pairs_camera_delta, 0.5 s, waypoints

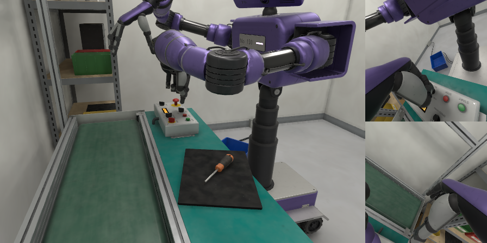R -251 -367 1288, -1 93 38, -97 9 -23, 168, tips 26 -19 216, 37 182 218, 7 183 219, -22 184 213, -49 181 180. L -7 -115 1337, -1 93 37, -37 34 -87, 0, tips 53 -89 149, 30 -87 219, 10 -78 140, -18 -70 132, -42 -69 126. Camera 561, 1 -93 -38

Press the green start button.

R: position x=+0 y=+0 z=+0 | L: position x=+4 y=+3 z=-10 rotation rx=+0.3 ry=+0.2 rz=-0.5 thumb thumb_x=-16 thumb_y=+12 thumb_z=-7 index index_x=+0 index_y=+4 index_z=-1 middle middle_x=+0 middle_y=+2 middle_z=-9 ring ring_x=+0 ring_y=+0 ring_z=-16 little little_x=+3 little_y=+1 little_z=-22
